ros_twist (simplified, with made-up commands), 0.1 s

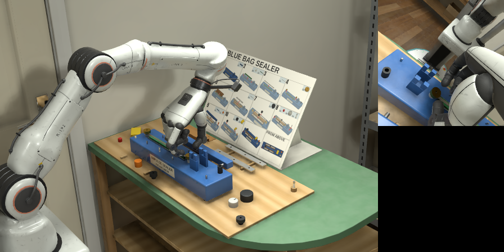R 586 -5 95, -1 0 -100, -99 -11 1, 20, tips 24 38 154, 24 96 156, 9 62 105, -14 57 94, -30 56 84. Base. Camera -321 -1293 960, 52 73 -44, 80 -60 -5

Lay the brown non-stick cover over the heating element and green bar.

twist: {linear: {x: 0.068, y: 0.095, z: 0.003}, angular: {x: 0.02, y: 0.00, z: 1.08}}
gripper: {position: 0.020}
thumb: {thumb_x: 0.000, thumb_y: 0.000, thumb_z: 0.000}
index: {index_x: 0.000, index_y: 0.000, index_z: 0.000}
middle: {middle_x: 0.000, middle_y: 0.000, middle_z: 0.000}
ring: {ring_x: 0.000, ring_y: 0.000, ring_z: 0.000}
little: {little_x: 0.000, little_y: 0.000, little_z: 0.000}
cmd_vel: {linear: {x: 0.000, y: 0.000}, angular: {z: 0.00}}
